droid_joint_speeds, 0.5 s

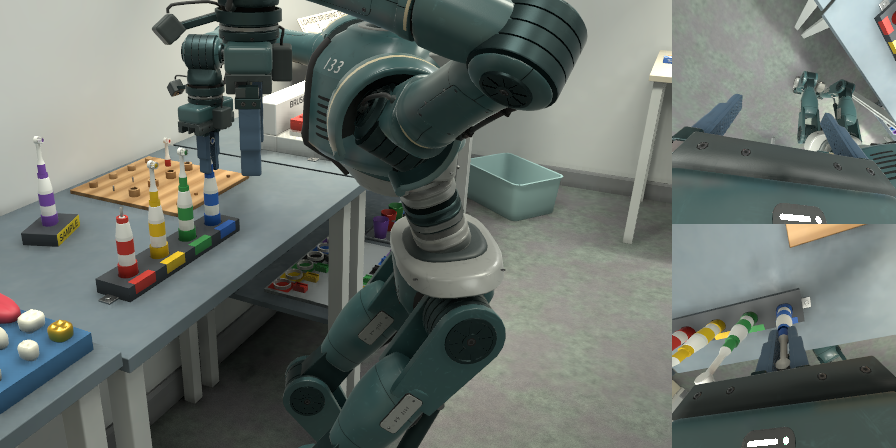R joints 92 49 -86 130 -86 93 111, 336 -158 944, 1 0 -100, -51 -86 0, 13. L joints 32 121 4 127 135 -102 34, 232 346 1137, 0 0 -100, 0 -100 0, 110. Torso joints 349. Base. Camera 200 1117 1381, -7 -91 -40, -100 8 1

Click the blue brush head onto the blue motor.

[0.05, -0.01, 0.05, 0.00, 0.07, 0.04, 0.01, 1.00, 0.02, -0.01, -0.02, 0.01, 0.00, 0.00, 0.00, 0.00, 0.002, 0.000, 0.000, 0.000]
